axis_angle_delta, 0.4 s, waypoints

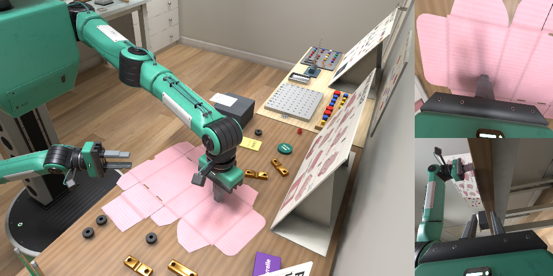R 484 -19 2, 86 51 0, -1 0 -100, 32. L 799 -5 14, 1 0 -100, -97 25 -1, 0. Base. Camera 1023 -471 632, -38 68 -63, 86 51 2

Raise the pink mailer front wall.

right position: 0.3 0.1 0.0
left position: -0.7 0.0 -0.6; rotation: 0.44 0.90 0.05 0.4
base: 0.0 0.0 0.0
